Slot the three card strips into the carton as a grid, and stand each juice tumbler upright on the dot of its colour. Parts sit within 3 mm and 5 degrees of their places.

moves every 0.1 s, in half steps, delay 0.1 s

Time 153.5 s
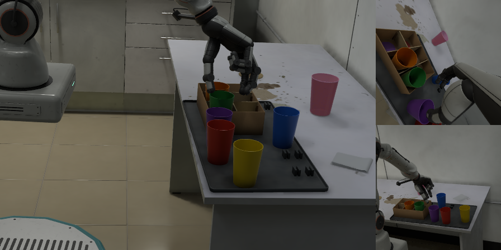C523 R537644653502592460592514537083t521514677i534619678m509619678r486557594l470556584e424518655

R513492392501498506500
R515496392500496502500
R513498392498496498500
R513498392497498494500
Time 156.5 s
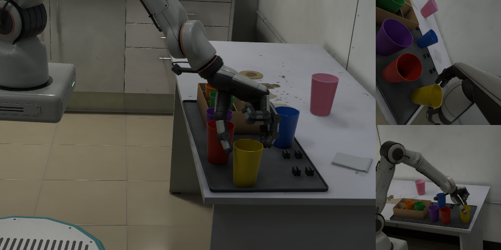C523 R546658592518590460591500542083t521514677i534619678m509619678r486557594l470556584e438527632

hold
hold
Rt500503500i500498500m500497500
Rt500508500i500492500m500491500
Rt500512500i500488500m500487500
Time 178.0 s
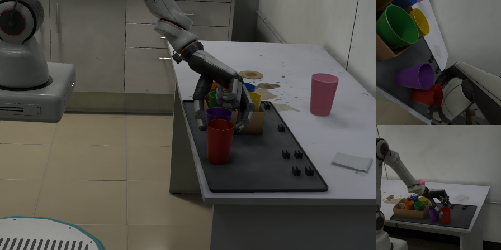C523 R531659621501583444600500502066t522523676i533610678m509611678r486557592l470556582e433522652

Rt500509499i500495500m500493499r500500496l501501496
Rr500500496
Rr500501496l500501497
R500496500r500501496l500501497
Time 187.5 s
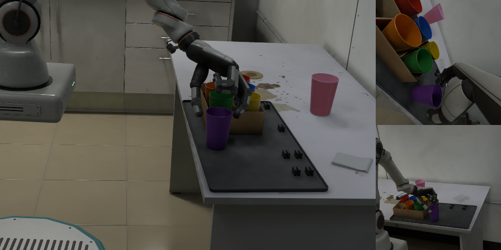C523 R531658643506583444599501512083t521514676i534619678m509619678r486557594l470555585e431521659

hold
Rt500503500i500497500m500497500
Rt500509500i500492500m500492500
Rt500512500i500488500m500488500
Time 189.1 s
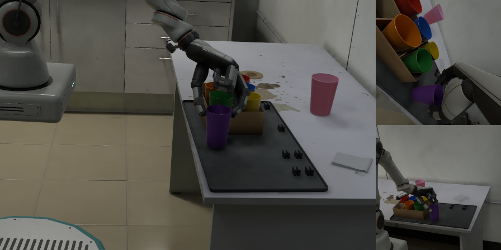C523 R531656643506583444599501512063t521524676i534608678m509610678r486557583l470558575e430521659

R497406510500496500500
R497398524500492500500i500497500r499502498l500501499
R494404543500486500500
R493426565500478500500
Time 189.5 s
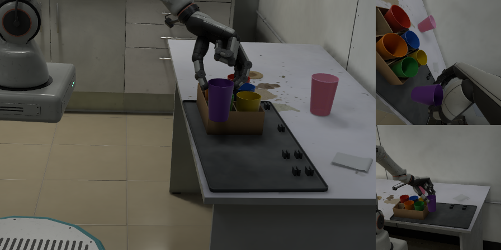C523 R531636647510583445599500517064t521524676i534609678m509610678r486559580l469559573e415516656

R493452585500470502500r500502499
R492476599500466502500
R493490605500464502500
R491498606500464502500
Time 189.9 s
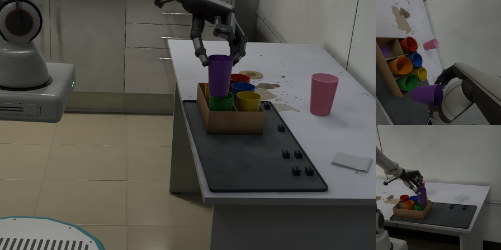C523 R530627666521583448592500539064t521524676i534609678m509610678r486561579l469559572e406514655

R491498606502462500500
R491496608502462500500
R493496605502462502500
R493500605502462502500
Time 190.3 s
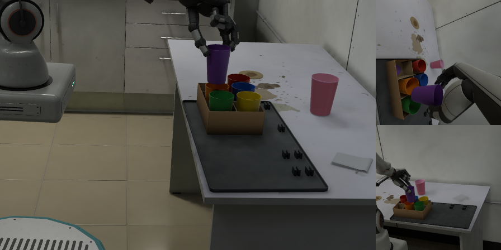C523 R529626690535582455578501562064t521524676i534609678m509610678r486561579l469559572e405514657

R494506601502464500500
R493524591502468500500
R495542571502474502500
R496552539504484502500
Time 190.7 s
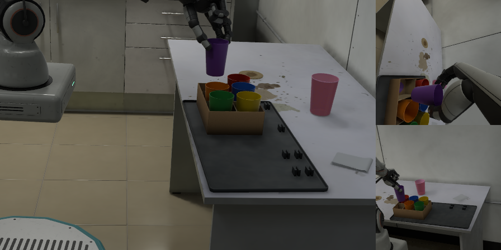C523 R529629711544582464561502579064t521524676i534609678m509610678r486561579l469559572e409515660

R497544512
R498526500
hold
hold
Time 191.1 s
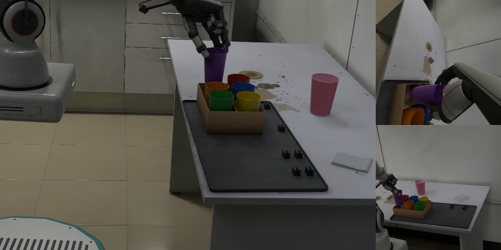C523 R529637714545583468557501582064t521524676i534609678m509610678r486561579l469559572e414516664

hold
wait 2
R500498496
hold
hold
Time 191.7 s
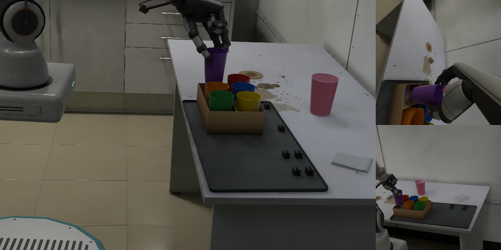C523 R529637714545583468557501582064t521524676i534609678m509610678r486561579l469559572e415516664

R498500498
hold
R498502498
R500514496500498500500
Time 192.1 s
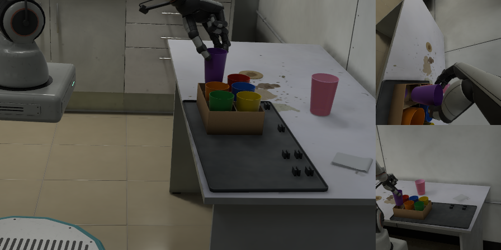C523 R529637714545583468557500582064t521524676i534609678m509610678r486561579l469559572e415516664

R497530494500496502500
R497542494
R500544496
R498546498
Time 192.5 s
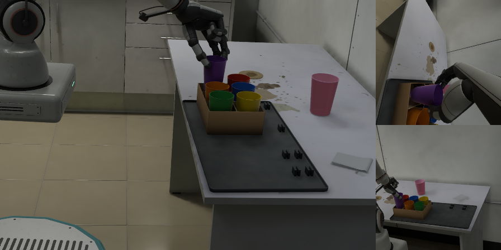C523 R529645713545584469555501583064t521524676i534609678m509610678r486561579l469559572e418517665

R498546498
R498548500
R498540500
R498530498
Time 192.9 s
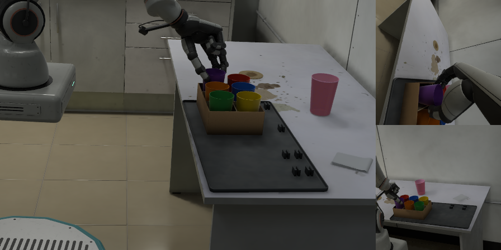C523 R529655713545584469556501583064t521524676i534609678m509610678r486561579l469559572e425520669

R498516498
hold
hold
hold
Rt501507500m500497500
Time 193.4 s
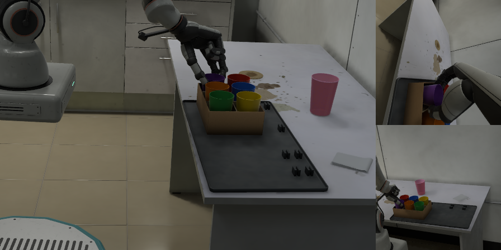C523 R529658713545584469555501583064t521524677i534609678m509610678r486561579l469559572e428522671

Rt500502500i500499500m500499500
Rt500499500i500501500m500501500
Rt500499500i500502500m500501500
Rt500498500i500502500m500502500
Rt500498500i500503500m500502500
Rt500494500i500506500m500506500r500499502l500499502
Ri500506500r500498506l501498505
Rt501496500r500498505l501496506
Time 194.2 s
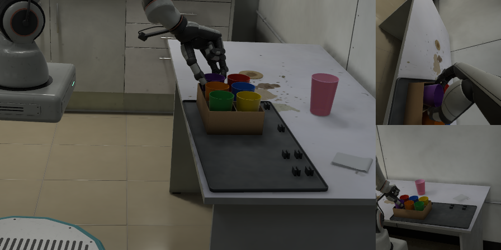C523 R529659713545584469555501583075t521519677i534615678m509615678r486560581l469559573e428522671

Rr500498509l501498507
hold
Rr500499507l500501504
Rr500500503l500500503
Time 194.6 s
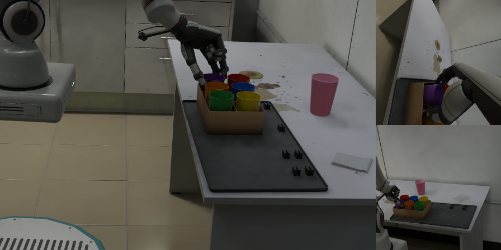C523 R529658713545584469555501583080t521516677i534617678m509617678r486558590l469556581e428522671

Rr500500502
hold
R500494498l501500501
R500476498
R498456496
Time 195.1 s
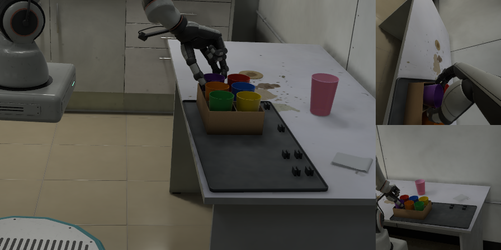C523 R529658713545584469555501583080t521516677i534617678m509617678r486557593l469556584e428522671

R491442495
R485442493
R483442492
R481448490
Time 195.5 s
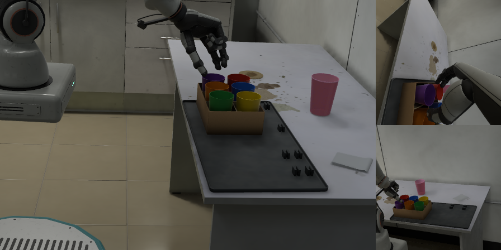C523 R527647713545584469555501583080t521516677i534617678m509617678r486557593l470556584e420518666

R474458487
R470464485
R470464485
R472468487
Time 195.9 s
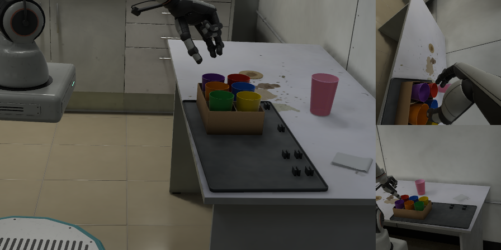C523 R522637711546584469555501583080t521516677i534617678m509617678r486557593l470556584e409515660

R472470487
R479480490
hold
hold
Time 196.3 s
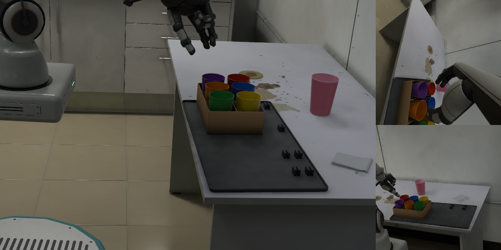C523 R517631709546583469555500583080t521516677i534617678m509617678r486557593l470556584e401514656

hold
hold
hold
hold
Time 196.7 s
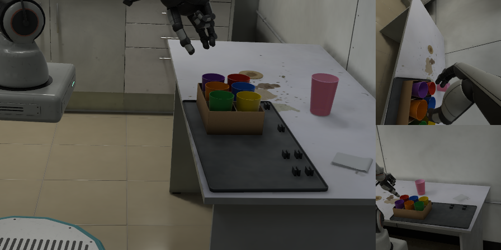C523 R517631709545584469555501583080t521516677i534617678m509617678r486557593l470556584e401514656

hold
hold
hold
hold
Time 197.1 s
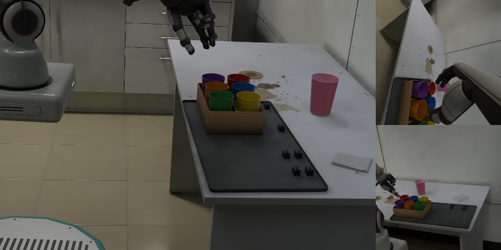C523 R517631709545584469555501583080t521516677i534617678m509617678r486557593l470556584e401514656

hold
hold
hold
hold
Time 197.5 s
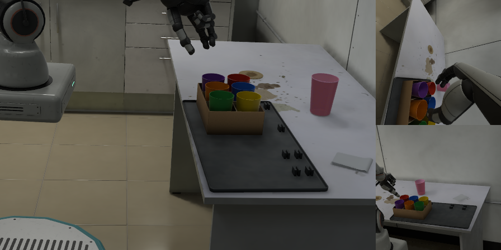C523 R517631709545584469555501583080t521516677i534617678m509617678r486557593l470556584e401514656

done
